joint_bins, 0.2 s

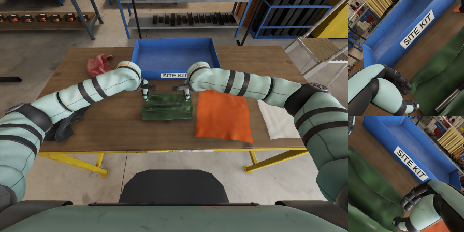R joints 66 39 -68 101 71 -91 103, 499 -57 70, -13 7 -99, 99 3 -13, 23, tips 13 21 104, 17 57 106, 4 57 105. L joints 54 44 -54 105 70 -98 95, 499 128 70, -14 -4 -99, -99 0 14, 22, tips 13 -22 105, 17 -57 106, 3 -57 105. Torso joints 302. Base. Head 0 55. Camera 100 0 556, 52 0 -86, 0 -100 0

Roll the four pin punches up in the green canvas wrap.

127 128 128 131 119 129 131 72 128 128 128 128 128 128 128 128 128 126 128 128 131 117 131 129 71 128 128 128 128 128 128 128 128 128 128 128 128 128 128 128
